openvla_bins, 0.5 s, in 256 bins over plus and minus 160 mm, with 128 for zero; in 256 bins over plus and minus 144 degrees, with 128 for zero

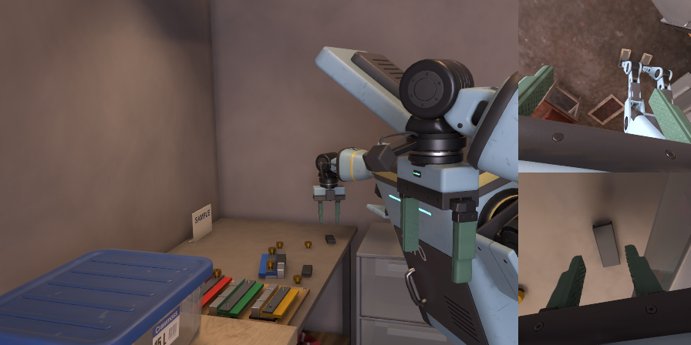R 255 169 1914, 3 98 17, 100 -4 1, 46. L 220 105 661, 4 98 17, -21 -16 96, 110. Base. Camera 589, -3 -98 -17

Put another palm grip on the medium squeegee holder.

132 133 131 128 128 128 107 128 128 128 128 128 128 255 128 128 128
